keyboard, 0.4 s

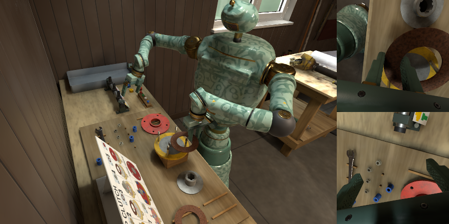R -193 634 1003, -33 94 -9, 56 27 78, 110. L 150 633 646, 1 100 0, -89 1 -47, 28. Base. Camera 832, 3 61 79, 100 -5 0

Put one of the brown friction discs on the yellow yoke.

L> a42 f5 w56 x13
